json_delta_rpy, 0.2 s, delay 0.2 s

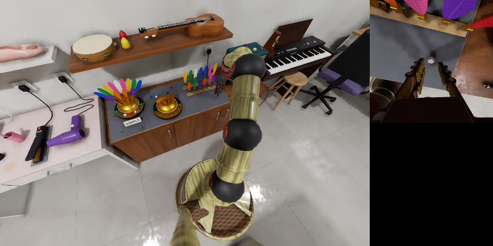R 678 -321 57, 0 0 -100, 36 -93 0, 34. Base. Camera 44 168 809, 49 -15 -86, -29 -96 0

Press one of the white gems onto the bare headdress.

{"arm": {"position": {"x": 2.1, "y": 1.1, "z": -3.6}}}
